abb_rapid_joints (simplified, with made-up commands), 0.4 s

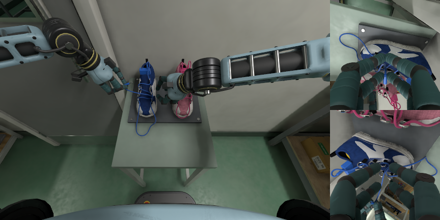R joints 113 35 -119 120 -114 36 87, 493 8 972, 43 49 -76, -84 -8 -53, 12, tips 19 -14 131, 19 14 131, -19 14 131, -19 -14 131. L joints 119 56 -117 112 -76 60 64, 504 168 994, 21 -30 -93, 96 25 14, 0, tips 19 6 130, 19 -6 130, -19 -8 131, -19 10 131. Torso joints 681. Base. Head 0 55. Camera 141 1 1370, 56 0 -83, 0 -100 0
T_ROB_R: MoveAbsJ [113.3,34.7,-118.5,119.5,-114.3,36.4,87.4], v10, fine, tool0;
T_ROB_R: g_MoveTo 12.0;
T_ROB_R: Set_thumb [18.7,-13.8,131.5];
T_ROB_R: Set_index [18.6,14.4,131.3];
T_ROB_R: Set_middle [-18.6,14.1,130.9];
T_ROB_R: Set_ring [-18.6,-14.5,130.8];
T_ROB_L: MoveAbsJ [118.6,56.2,-117.1,111.9,-75.9,60.0,63.9], v10, fine, tool0;
T_ROB_L: g_MoveTo 0.0;
T_ROB_L: Set_thumb [18.8,6.4,130.1];
T_ROB_L: Set_index [18.6,-5.6,130.0];
T_ROB_L: Set_middle [-18.6,-8.4,131.0];
T_ROB_L: Set_ring [-18.6,10.2,131.1];
Set_torso [681.0];
Set_base [0.0,0.0,0.0];
Set_head [0.1,55.0];

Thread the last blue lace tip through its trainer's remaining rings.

T_ROB_R: MoveAbsJ [106.1,23.6,-113.6,104.6,-103.0,27.7,81.5], v200, fine, tool0;
T_ROB_R: Set_thumb [18.7,-13.7,131.5];
T_ROB_R: Set_index [18.6,14.4,131.2];
T_ROB_R: Set_ring [-18.6,-13.7,131.0];
T_ROB_L: MoveAbsJ [110.1,58.4,-120.6,109.9,-82.7,47.7,55.0], v200, fine, tool0;
T_ROB_L: Set_thumb [18.8,1.7,128.1];
T_ROB_L: Set_index [18.6,2.2,126.2];
T_ROB_L: Set_middle [-18.6,2.5,126.1];
T_ROB_L: Set_ring [-18.6,-0.4,126.9];
Set_base [0.0,0.1,0.0];
